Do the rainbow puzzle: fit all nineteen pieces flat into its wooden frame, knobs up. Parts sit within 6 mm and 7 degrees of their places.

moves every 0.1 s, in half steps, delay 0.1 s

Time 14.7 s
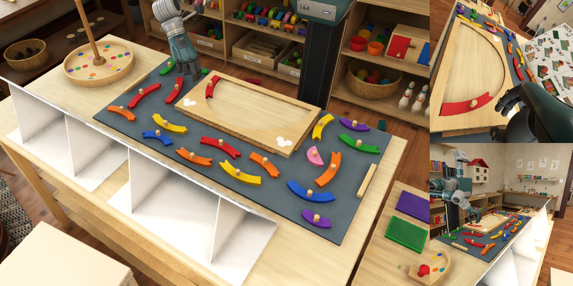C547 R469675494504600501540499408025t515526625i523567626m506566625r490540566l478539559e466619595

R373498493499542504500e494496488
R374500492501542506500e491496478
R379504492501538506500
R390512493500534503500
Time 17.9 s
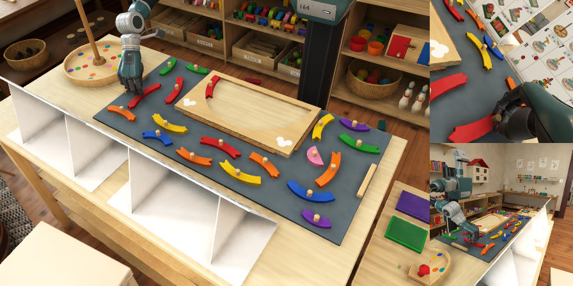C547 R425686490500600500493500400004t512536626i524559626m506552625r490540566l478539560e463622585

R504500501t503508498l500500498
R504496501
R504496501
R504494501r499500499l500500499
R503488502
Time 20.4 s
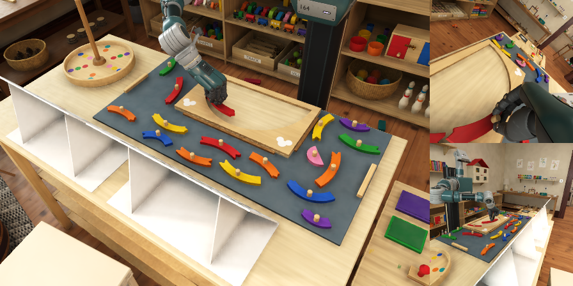C547 R491676461501600501590500456003t512537625i524557626m506553624r490541563l478539556e461625550

hold
R504508498501502498500
R502516497502502497500
R501520498
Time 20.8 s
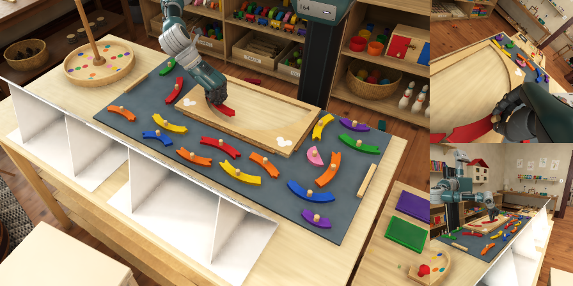C547 R492677461502600501589499455003t512537625i524557626m506553624r490541563l478539556e461626549

R502522501
R502522501
R502520501
R502516501
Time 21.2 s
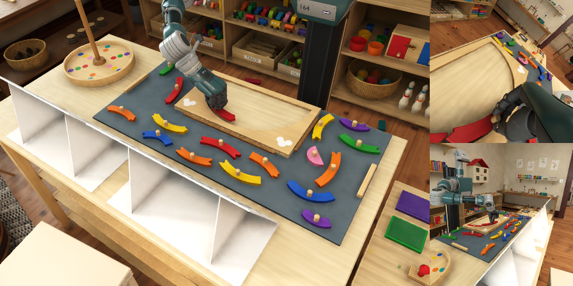C547 R491681461503600502589498455003t512537625i524557626m506553624r490541563l478539556e461628549

R500510503
R498504503502504501500
R495500506502506501500
R497498508499506502500
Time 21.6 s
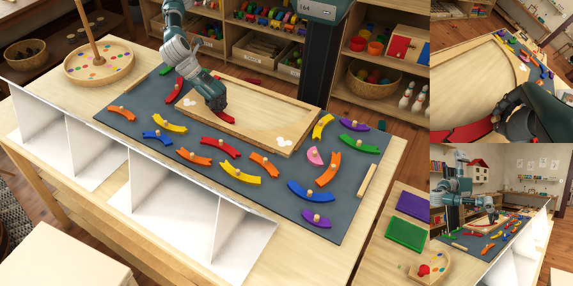C547 R491684462502600502589499454003t512537625i524557626m506553624r490541563l478539556e461629550

R498500506
R500500503500502500500
hold
hold
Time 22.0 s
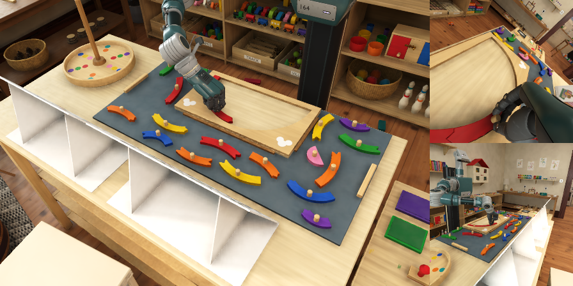C547 R490684463502600502587499451003t512537625i524557626m506553624r490541563l478539556e461629551

R502500501t502503499i499497499
R502502501t500499500i500499500
Ri500501500m500501500
R503500500t500498500i500502500m500502500
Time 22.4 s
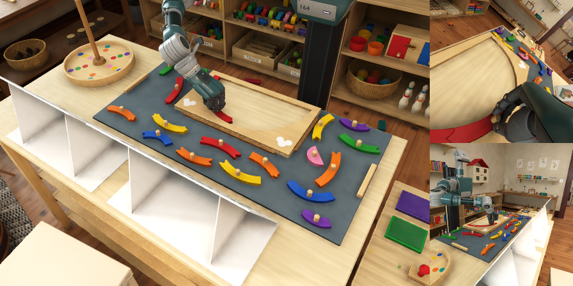C547 R490684463502600502587499451005t512535625i525558627m506553624r490541563l478539556e461629552

R503494500t500498500i500503500m500503500
R503484500t500497500i500504500m500504500
R502468501t502493499i499507499m500509500r500500501l500500501
R503458500m500508501r500500502l500500502e497478498
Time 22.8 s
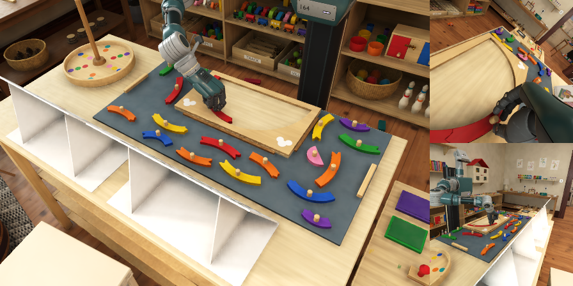C547 R490682462502600502587499451011t512533625i524561626m506557624r490541563l478539557e461629551

R505462484t502496499i500503499
R507472460499498502500t501499500r500500502
R513484422499494502500m500501500l501500501
R518492391499492502500t501501500
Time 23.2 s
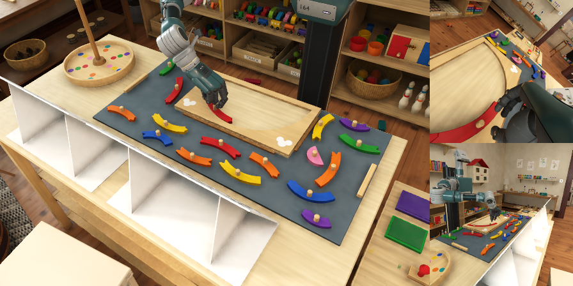C547 R491675454502600501588499453022t514528625i524565625m506564625r490541565l478539559e462625542

R520500375499490502500
R518506381498492503500
R515522412498494503500e551506408
R511534448i500499500e537508440
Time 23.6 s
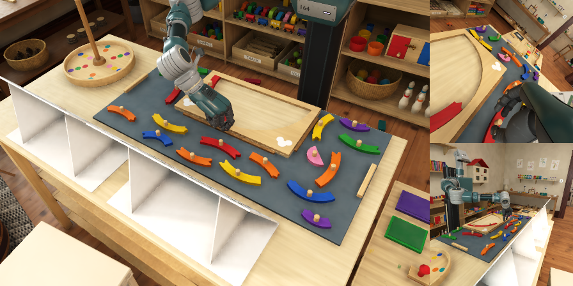C547 R495677429501600501591500459021t515529624i524565625m506565625r490541566l479539559e473627517

R504526478499498502500
hold
hold
hold
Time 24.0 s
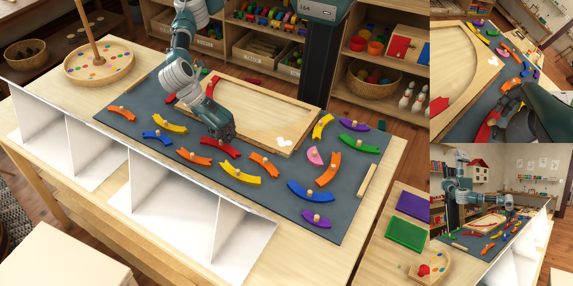C547 R495680426500600501591500460021t515529624i524564625m506565625r490541566l479539559e475627514

R502510501
R502520501
R502526501
R503524500t500503500i500498500m500498500
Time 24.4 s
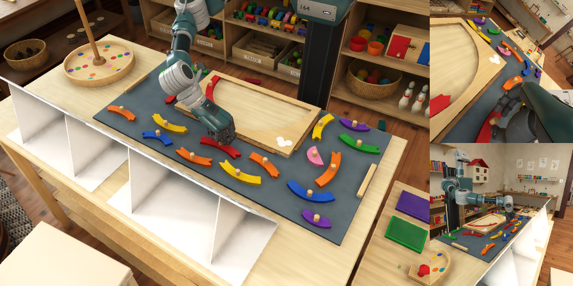C547 R495684426500600501591500459021t515529624i524564625m506565625r490541566l479539559e476629514

R503516500t500505500i500496500m500495500
R504506501t500505500i500496500
R503500502t500505500i500496500m500495500
Rt500504500i500496500m500495500
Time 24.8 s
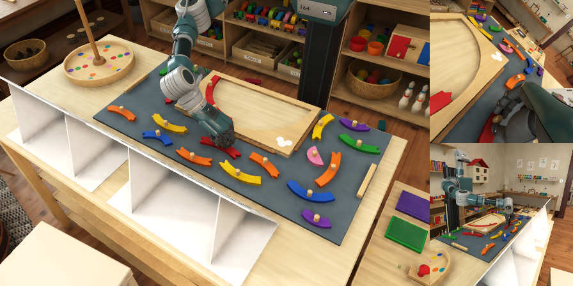C547 R495686426500600500591500459010t515534624i524560625m506559625r490541566l479539559e476631514

R502500501t500505500i500496500m500495500
Rt500505500i499495500m500495500
Rt500503499i499499499m500499499
Rr500500498l500500499
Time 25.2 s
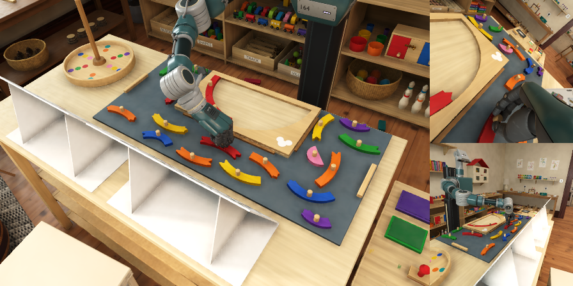C547 R495686426500600500591500459005t515536625i524558626m506556626r490541566l479539559e476631514

Rl500500498
Rr500500498
hold
hold
R504488501
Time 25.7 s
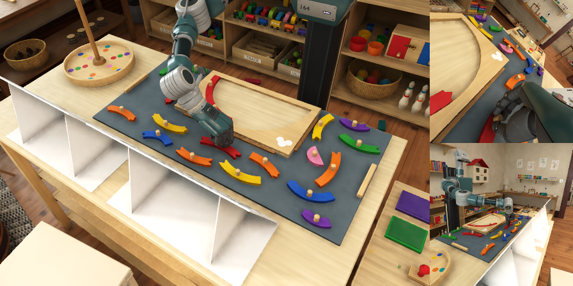C547 R495686426500600501591500459006t515536624i524559625m506557625r490541564l478539557e476631514

R504476501
R502456501
R502444501500502500500
R506448502500512500500
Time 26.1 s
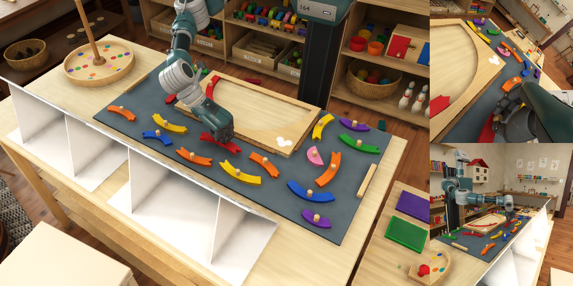C547 R495678426500600500591500459006t515536624i524559625m506557625r490540563l478539557e475627514

R511460506500524500500e481476523
R514472511500546500500
R519482514499566502500
R525492516500574500500
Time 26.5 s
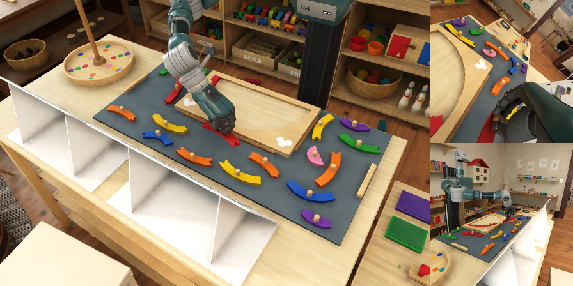C547 R497672428499600501573501432006t515536624i524559625m506557625r490540563l478539557e469622524

R528496516498574499500e477464545
R526498515498572499500
R526498515500570500500
R526498515501570498500e496492505
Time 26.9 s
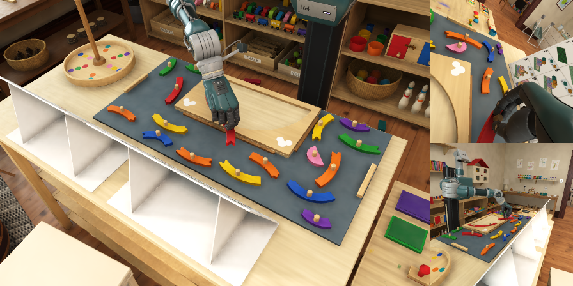C547 R502672432499600500528500404006t515536624i524559625m506557625r490540563l478539557e465614531

R526500515501572498500
R525500516500576500500
R528498516499582502500
R528498516499588502500
